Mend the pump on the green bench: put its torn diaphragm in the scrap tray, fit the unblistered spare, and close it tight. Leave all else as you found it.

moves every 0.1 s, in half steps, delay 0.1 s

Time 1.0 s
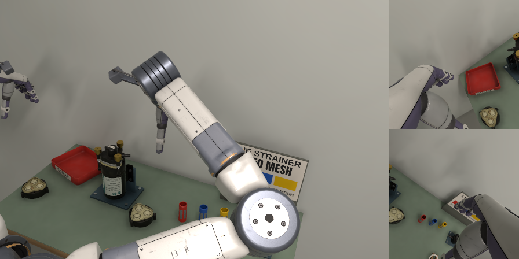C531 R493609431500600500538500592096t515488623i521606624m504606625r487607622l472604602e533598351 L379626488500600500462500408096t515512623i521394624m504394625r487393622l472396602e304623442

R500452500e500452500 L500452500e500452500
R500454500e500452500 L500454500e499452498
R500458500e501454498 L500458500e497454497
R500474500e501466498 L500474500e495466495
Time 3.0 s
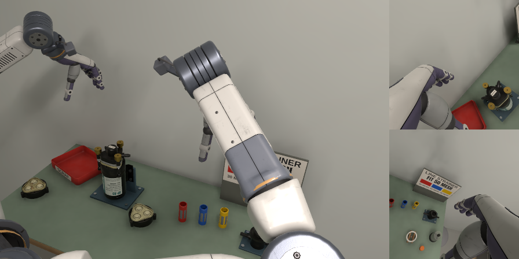C531 R521597401500600500564500576096t515488623i521606624m504606625r487607622l472604602e535584315 L429613491500600500435500424096t515512623i521394624m504394625r487393622l472396602e341609468

hold
hold
hold
hold
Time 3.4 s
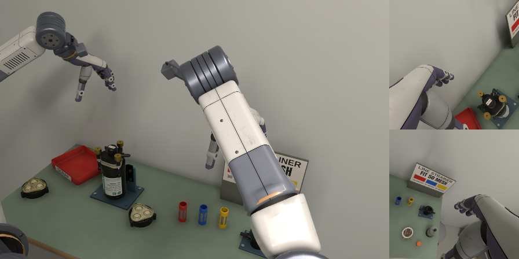C531 R523597397500600500567500574096t515488623i521606624m504606625r487607622l472604602e534584308 L435613490500600500433500426096t515512623i521394624m504394625r487393622l472396602e348609472

hold
hold
hold
hold
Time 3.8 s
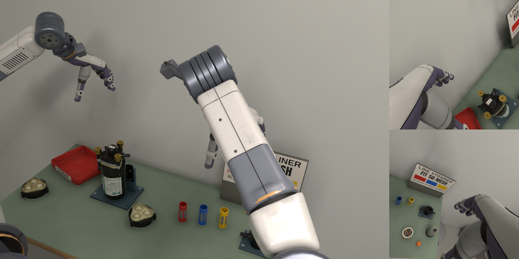C531 R523597397500600500567500574096t515488623i521606624m504606625r487607622l472604602e534584309 L435613490500600500433500426096t515512623i521394624m504394625r487393622l472396602e348609472

hold
Lm500501500
Li498500500m500515500r500508501l500501501
Li496500500m500547485r500538496l502520507
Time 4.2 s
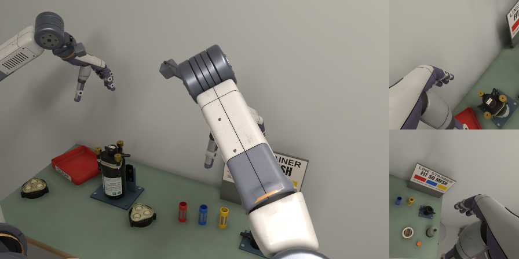C531 R523597397500600500567500574096t515488623i521606624m504606625r487607622l472604602e534584309 L435613490500600500433500426096t515512623i521394624m504395625r487393622l472396602e348609472

Li495500500m501554465r502562471l505552498
Lm502539454r502552451l507561471
Li498500500m502516466r503524453l505539452
Lr501504474l502512465
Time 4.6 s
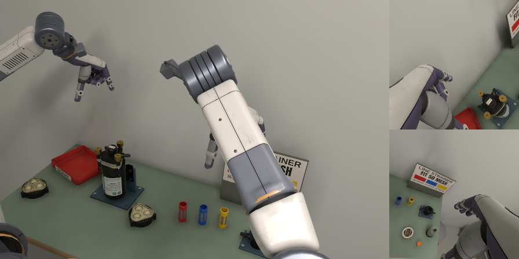C531 R523597397500600500567500574096t515488623i521606624m504606625r487607622l472604602e534584309 L435613490500600500433500426072t515512623i516396624m505454584r490459583l478458587e348609472

Ll500499484
hold
L498506504500502500500t500489501i500511501l500499497
L497518510500506500500i500511502
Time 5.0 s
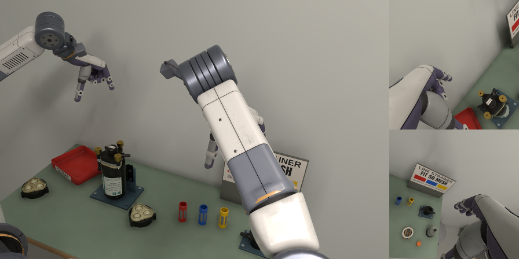C531 R523597397500600500567500574096t515488623i521606624m504606625r487607622l472604602e534584309 L435613490500600500433500426071t515512623i515395624m506457575r490460567l479461561e348609472

L494538519500510500500t500486501i500514501
L491558529500516500500t500488500i500512500
L486576539500522500500t500487500i500511500
L482590547500526500500t500488500i500511500
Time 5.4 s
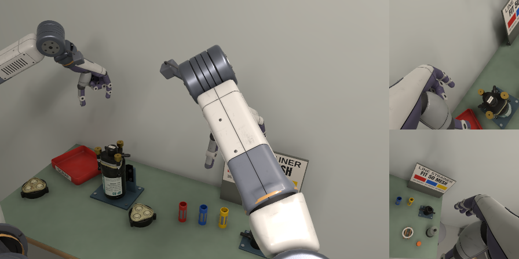C531 R523597397500600500567500574096t515488623i521606624m504606625r487607622l472604602e534584309 L434622495500600500427500432044t515494625i515414626m506457575r490460567l478461560e344612471

L482594547500526500500t500489500i500512500
L484586543499524498500t500490500i500512500
L487570534499520498500t500491500i500506500
L491550526502514499500t500496500
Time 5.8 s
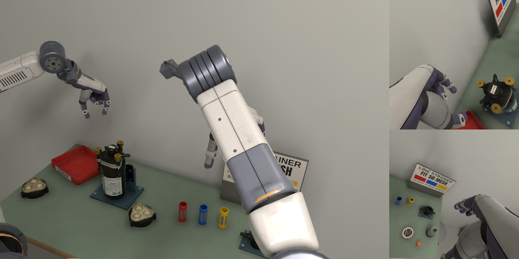C531 R523597397500600500567500574096t515488623i521606624m504606625r487607622l472604602e534584309 L430639503500600499416499446023t515480625i515428626m506457575r490460567l478461560e336617467

L496530515502510499500t501493498i501512497m500500498r500499498l501500499
L499514506t500497500i500503500m500500499r500500499l501500500
Lt501490498i501510498m500500499r500500499l500500499
Lt499501501i499496501m500500501r500500501l500500501
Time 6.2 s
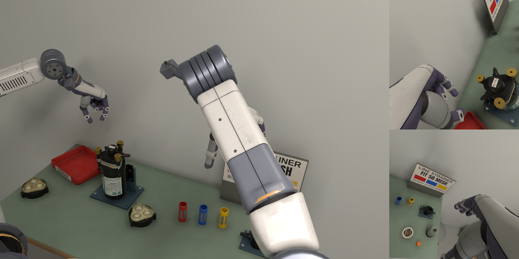C531 R523597397500600500567500574096t515488623i521606624m504606625r487607622l472604602e534584309 L430645506500600500413500451013t516474624i516435625m506457573r490460566l479461559e334619466

hold
L500500500500504500500
L501504494500524500500
L502508489500548500500
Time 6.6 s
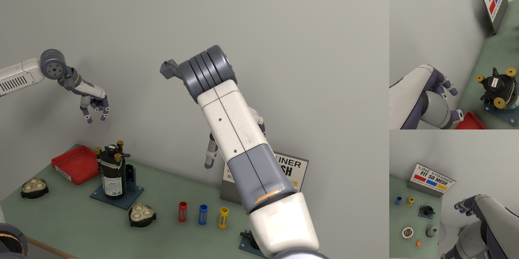C531 R523597397500600500567500574096t515488623i521606624m504606625r487607622l472604602e534584309 L430644506500600500412500453015t515474625i515432625m507457574r490460566l479461560e334619466

L503512483500576500500
L504514482500594500500
L505514479500604500500
L506516478500608500500
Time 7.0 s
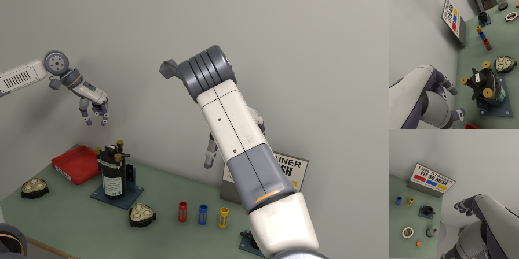C531 R523597397500600500567500574096t515488623i521606624m504606625r487607622l472604602e534584309 L430647503500600500400500503015t515475625i515432625m507457574r490460566l479461560e337620467

L506516478500610500500
L506516478502608499500e586500520
L506514478502608499500e589490517
L504514478500606500500e587482514
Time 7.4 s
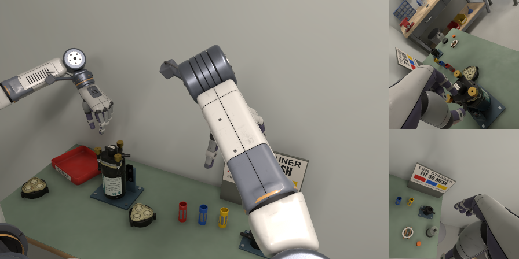C531 R523597397500600500567500574096t515488623i521606624m504606625r487607622l472604602e534584309 L431650498500600500428500569015t515475625i515432625m507457574r490460566l479461560e352623470

L505514477501608502500e582462515
L504516478501608502500e569440514
L505514479501604502500e560426511
L503514480500598500500e552426507
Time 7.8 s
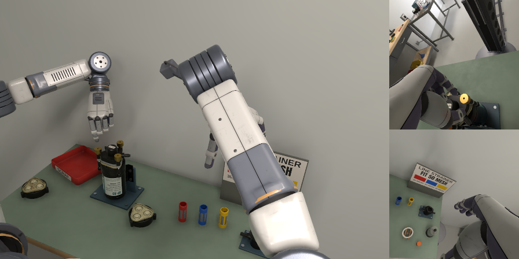C531 R523597397500600500567500574096t515488623i521606624m504606625r487607622l472604602e534584309 L432653494500600500493500600015t515475625i515432625m507457574r490460566l479461560e368616473

L503512483500586500500e547434503
L501510487500572500500e534444500
L501508492500546500500e524462500
Le509486499
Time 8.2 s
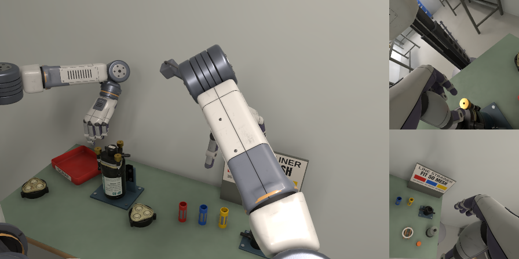C531 R523597397500600500567500574096t515488623i521606624m504606625r487607622l472604602e534584309 L433655491501600500546499589015t515475625i515432625m507457574r490460566l479461560e377603474

L499502498498504501500
hold
L500500500500500500500
L502506499
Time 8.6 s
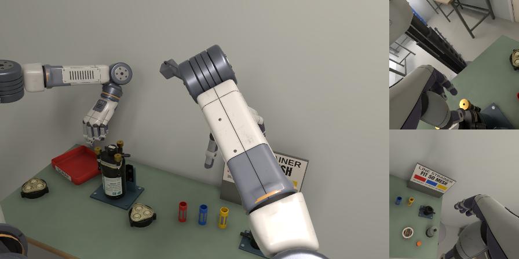C531 R523597397500600500567500574096t515488623i521606624m504606625r487607622l472604602e534584309 L432656490500600500550500587015t515475625i515432625m507457574r490460566l479461560e378601474

L502518499e503498500
L500532500e506496501
L500536500
L499534498
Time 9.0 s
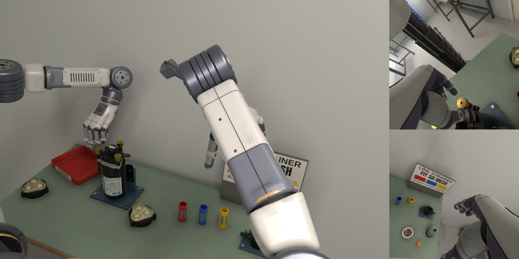C531 R523597397500600500567500574096t515488623i521606624m504606625r487607622l472604602e534584309 L433660490500600500550500587015t515475625i515432625m507457574r490460566l479461560e379601474

L499522498
L500512500t500494500i500505500
L500504500500498500500
Lt500494500i500505500
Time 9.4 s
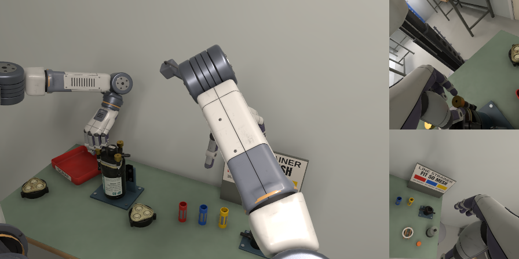C531 R523597397500600500567500574096t515488623i521606624m504606625r487607622l472604602e534584309 L433664490500600500550500587011t515472625i515434626m507457574r490460566l479461560e379602474

Lt500497499i500503499l500500499
Lt501485495i502514495m500500498r500500498l500500498
Lt503473489i505525489m500500497r500500497l500500497
Lt504465484i506532484m500500497r500500497l501500497
L497498500501496502500t506464483i503533483m500500497r500500497
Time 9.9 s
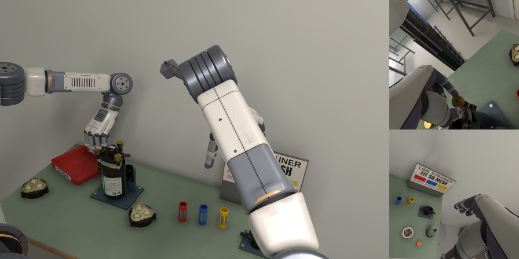C531 R523597397500600500567500574096t515488623i521606624m504606625r487607622l472604602e534584309 L433664490500600500549500587006t514469624i519439625m507457573r490460565l479461558e379603474

L497498500500460500500t510465483m500500497r500500497l501499498
L500498497500412500500t512465483m500500497r500500497l500500498e445506505
L502500499500380500500t511467485i505529486m500500497r500500497l500500498
L502500499500368500500t508470487i505526488m500500497r500500497l500500498e392500501
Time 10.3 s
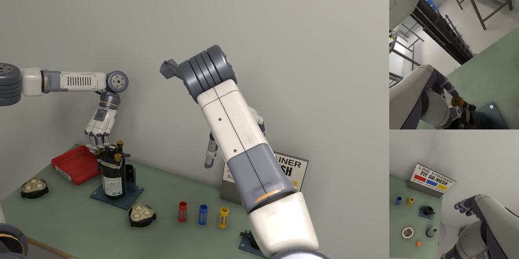C531 R523597398500600500567500574096t515488623i521606624m504606625r487607622l472604602e534584309 L433664490500600500525500597006t513468624i516439624m507457569r490460561l479460555e374603474

L499498498500368497500t505473489i504523490m500500497l500499498
L497500500500366497500t503475490i504521491m500500497r500499498l500499498
L499500498499368498500t502477491i504520492l500499498e378492477
L499498498499372498500t502480492i503518493
